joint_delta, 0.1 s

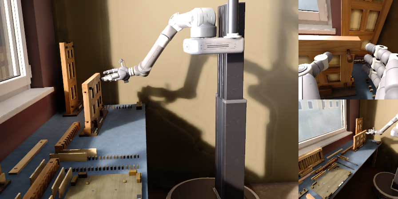R joints 80 85 40 104 115 56 -136, 667 -344 260, 97 -14 -19, -14 -99 2, 81, tips 0 -52 176, 30 51 178, 0 51 178, -30 51 178. Torso joints 984. Base. Camera 423 1704 529, -2 -98 -21, -100 3 -4

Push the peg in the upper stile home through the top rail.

R509495496512493505499501t500500500i500500500m500500499r500500500 B500500500
